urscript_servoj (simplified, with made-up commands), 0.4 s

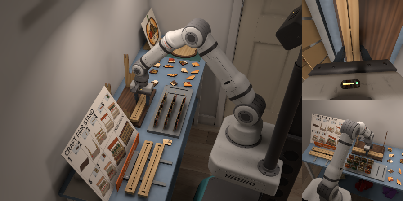R joints 6 38 102 -1 40 -102, 597 -57 822, -1 -1 -100, 99 13 -1, 47. Torso joints 440. Camera 1 1181 2010, 31 -69 -65, -92 -40 -1
servoj([0.1002, 0.6549, 1.7865, -0.0192, 0.7053, -1.7859])
rq_move(147)
set_torso([0.440])

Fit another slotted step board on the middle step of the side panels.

servoj([0.1001, 0.6487, 1.7853, -0.0191, 0.7128, -1.7861])
rq_move(121)
